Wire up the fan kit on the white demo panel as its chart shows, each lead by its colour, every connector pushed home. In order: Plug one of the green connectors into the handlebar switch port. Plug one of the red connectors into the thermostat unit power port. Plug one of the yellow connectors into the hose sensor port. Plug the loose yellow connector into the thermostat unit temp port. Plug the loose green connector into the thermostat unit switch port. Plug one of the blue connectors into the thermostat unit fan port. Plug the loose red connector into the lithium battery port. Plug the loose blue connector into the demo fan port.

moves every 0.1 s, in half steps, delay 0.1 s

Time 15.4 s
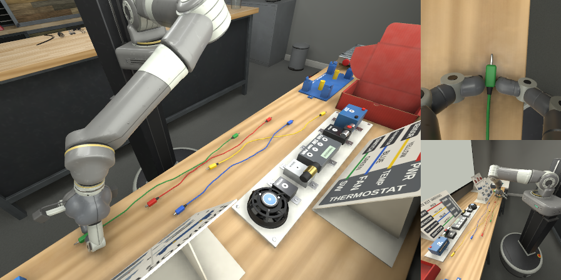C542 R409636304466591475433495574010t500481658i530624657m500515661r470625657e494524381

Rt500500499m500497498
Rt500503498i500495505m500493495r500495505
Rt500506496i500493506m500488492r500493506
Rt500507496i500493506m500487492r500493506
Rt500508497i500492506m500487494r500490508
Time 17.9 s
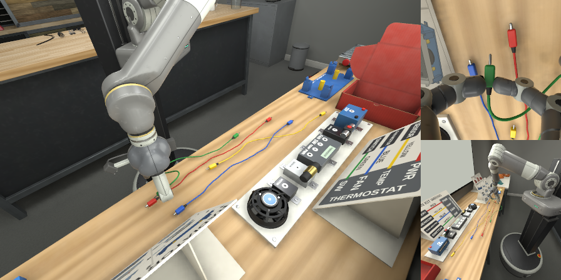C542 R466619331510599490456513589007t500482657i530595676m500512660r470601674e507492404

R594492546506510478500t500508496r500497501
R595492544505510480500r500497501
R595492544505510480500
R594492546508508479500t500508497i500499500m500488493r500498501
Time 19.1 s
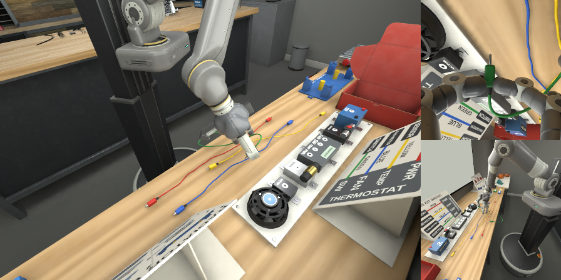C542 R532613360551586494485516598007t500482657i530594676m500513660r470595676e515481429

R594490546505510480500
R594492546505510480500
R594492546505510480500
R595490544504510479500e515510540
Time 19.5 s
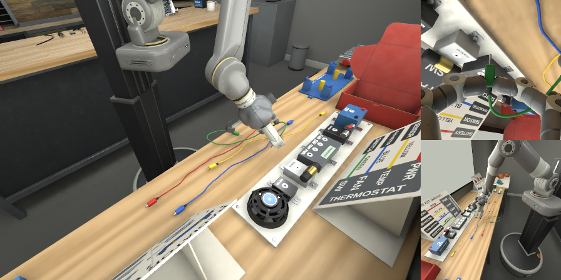C542 R553611370563577493495513599007t500483657i530594676m500513660r470595676e517480438

R595490544504510479500e517514541
R594492546505510477500e518516536
R594492546505510477500e518518536
R595492544505510477500e518522536
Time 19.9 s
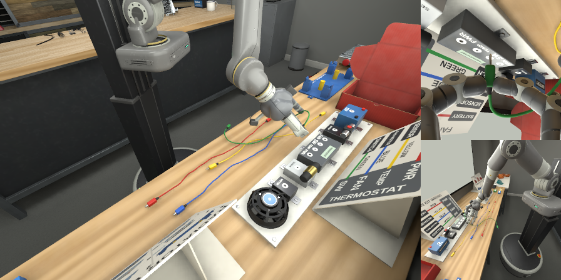C542 R575609380574566490505510599007t500483657i530594676m500513660r470595676e521483446

R596492547506512475500e518526536
R594496546506512475500e519530538
R592498545506512475500e519534538
R584502539505512477500e520538533
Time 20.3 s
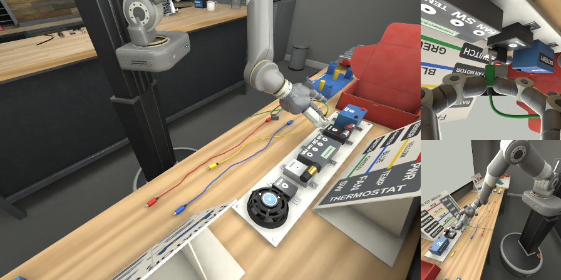C542 R597607390584553486514503599007t500483657i530594676m500513660r470595676e525490454

R572506532503510480500e517538529
R549512523502508485500e515536521
R529516513502504489500e513532510
R515512507500502496500t500507497m500487493
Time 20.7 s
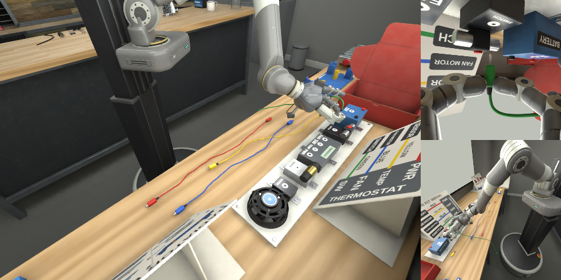C542 R611608396589542481521498598007t500483657i530594676m500513660r470595676e529497458

Rt500505498m500491496r500499500
Rt500504498m500492496
hold
hold
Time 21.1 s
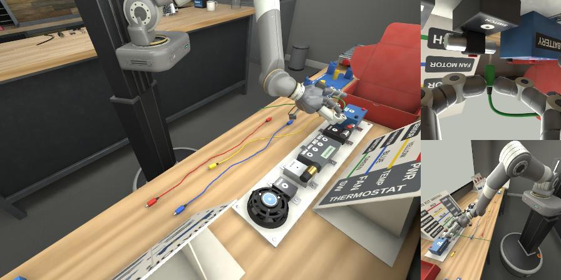C542 R612610397589541481522498598007t500482658i530594676m500513661r470594677e529498459

Rr500501500
hold
hold
hold
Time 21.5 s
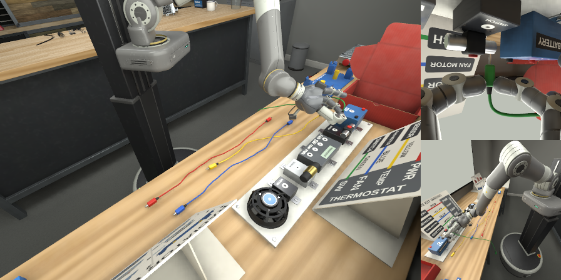C542 R612610397589541481522498598008t500482658i530594676m500513661r470595676e529498459

hold
hold
hold
hold
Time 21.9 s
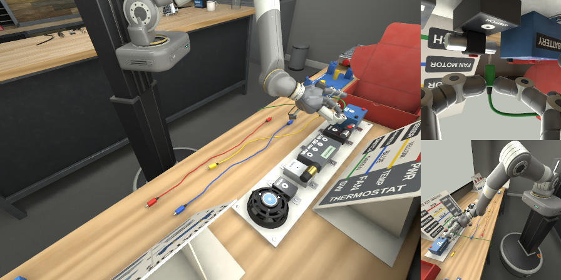C542 R612610397589541481522498598008t500482658i530594676m500513661r470595676e529498459

hold
hold
hold
hold
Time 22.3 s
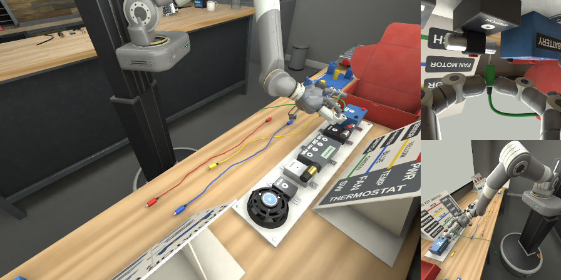C542 R612610397589541481522498598008t500482658i530594676m500513661r470595676e529498459

hold
hold
hold
hold
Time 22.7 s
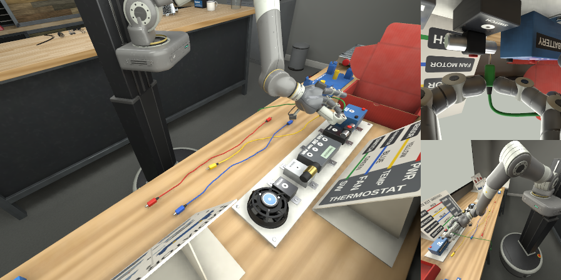C542 R612610397589541481522498598008t500482658i530594676m500513661r470595676e529498459

hold
hold
hold
hold
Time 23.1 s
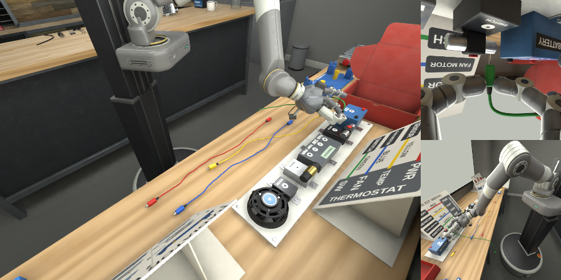C542 R612610397589541481522498598008t500482658i530594676m500513661r470595676e529498459

hold
hold
hold
hold
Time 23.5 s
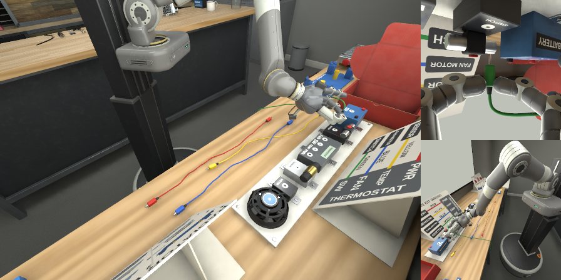C542 R612610397589541481522498598008t500482658i530594676m500513661r470595676e529498459

hold
hold
hold
hold
